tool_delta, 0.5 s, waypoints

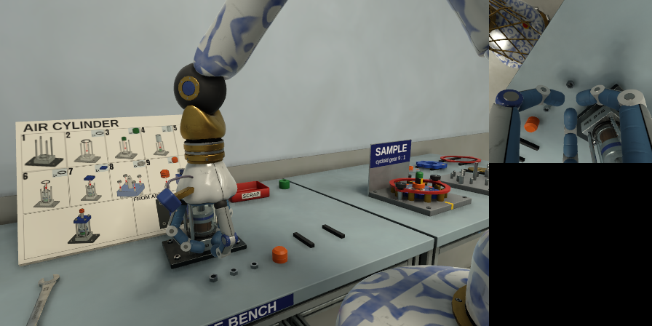R -62 223 405, 0 100 0, -59 0 81, 18, tips 0 -17 132, 15 8 132, -15 9 132. Base. Camera 1126, -1 20 98, 100 4 0

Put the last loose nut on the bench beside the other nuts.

R499510343501500507501t500500500i500500500m500500500 B500500500
